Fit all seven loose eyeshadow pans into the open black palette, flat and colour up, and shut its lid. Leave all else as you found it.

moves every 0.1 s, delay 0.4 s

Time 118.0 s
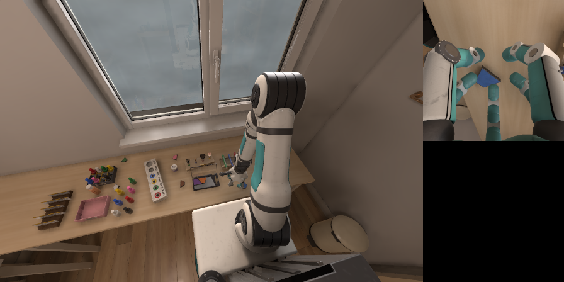C551 R541711340500600502577499564050t500467647i531490647m519527647r480527647l468490647e541548322

R514506497500520500500
R509507498500513500500
R504506499500507500500
R501505499
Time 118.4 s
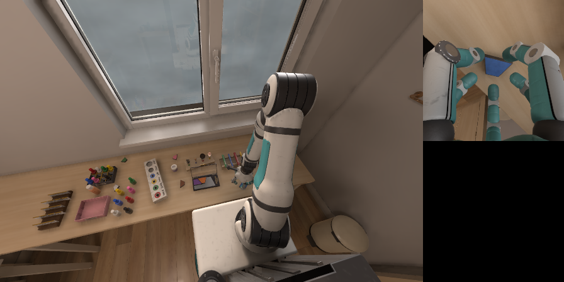C551 R549712340500600500598500522050t500467647i531490647m519527647r480527647l468490647e548549323

hold
hold
hold
R501508499t500502500i498501500m499498500r501499500l502500500
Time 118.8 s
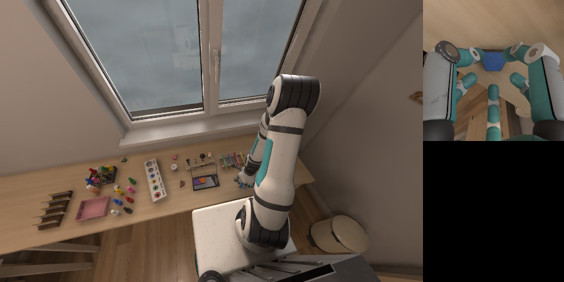C551 R554715339500600500600500500050t500467647i531490647m520527647r480527647l468490647e551551325

R501516500500499500500t500503499i495502498m498497499r503497499l504501499
R501517500t500506498i490503496m495493497r505493497l509503497
R500512500501499500500t500501500i498500500m499499500r501499500l501501500
R500506499t500499501i503499501m501501501r499501501l498500501
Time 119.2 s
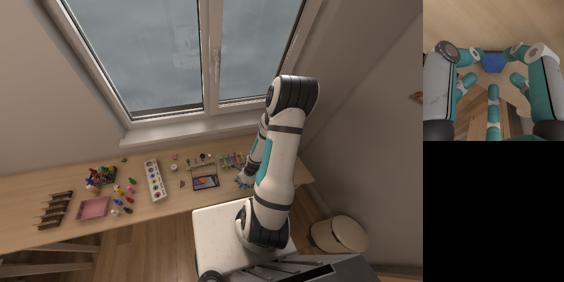C551 R554715339500600500600500500050t500467647i531490647m520527647r480527647l468490647e551552326

hold
Rr498502501
Rt500502500i499501500m499499500r501499500l502500500
Rt500505500i496501500m497496500r503496500l505501500
